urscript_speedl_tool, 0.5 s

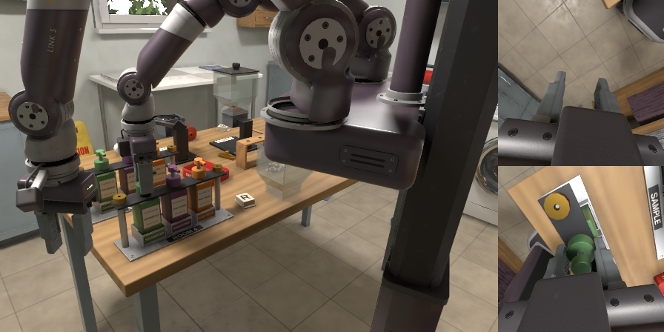R -226 371 725, 1 100 0, -46 1 89, 36. L -278 356 475, -1 100 0, 100 1 -6, 41. Base. Camera 521, 1 40 92, 100 -3 0

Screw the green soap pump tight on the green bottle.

speedl(in_tool([0.001, -0.002, 0.001, -0.01, 0.00, 2.17]), a=5) # right
rq_move(174) # right
speedl(in_tool([0.000, 0.000, 0.000, 0.00, 0.00, 0.00]), a=5) # left
rq_move(144) # left
set_base([0.000, 0.000, 0.000])
